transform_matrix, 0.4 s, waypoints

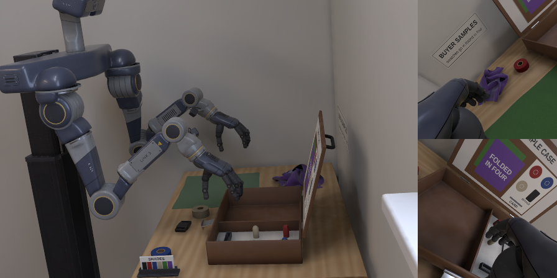R 504 -118 129, 0 0 -100, 100 8 0, 78, tips 15 0 124, 21 93 126, 4 94 125, -12 94 122, -28 95 107. L 429 323 147, 14 1 -99, -99 1 -14, 79, tips 15 0 124, 21 -93 126, 4 -94 125, -12 -95 122, -28 -95 107. Base. Camera 956 -1559 696, -30 92 -25, 95 28 -10
right matrix: -0.082 0.997 0.000 0.504 0.997 0.082 -0.003 -0.118 -0.003 0.000 -1.000 0.129; gripper: 0.078; thumb: 0.015 0.000 0.124; index: 0.021 0.093 0.126; middle: 0.004 0.094 0.125; ring: -0.012 0.094 0.122; little: -0.028 0.095 0.107
left matrix: -0.010 -0.990 0.143 0.429 -1.000 0.011 0.011 0.323 -0.013 -0.143 -0.990 0.147; gripper: 0.079; thumb: 0.015 0.000 0.124; index: 0.021 -0.093 0.126; middle: 0.004 -0.094 0.125; ring: -0.012 -0.095 0.122; little: -0.028 -0.095 0.107
base: 0.000 0.000 0.000

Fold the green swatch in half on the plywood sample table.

right matrix: -0.187 0.982 -0.001 0.449 0.982 0.187 0.000 -0.027 0.001 -0.001 -1.000 0.123; gripper: 0.043; thumb: 0.015 0.019 0.124; index: 0.021 0.074 0.126; middle: 0.004 0.074 0.125; ring: -0.012 0.074 0.122; little: -0.028 0.076 0.109
left matrix: -0.036 -0.996 0.081 0.388 -0.999 0.039 0.034 0.353 -0.038 -0.080 -0.996 0.135; gripper: 0.042; thumb: 0.015 -0.019 0.124; index: 0.021 -0.074 0.126; middle: 0.004 -0.074 0.125; ring: -0.012 -0.075 0.122; little: -0.027 -0.076 0.110
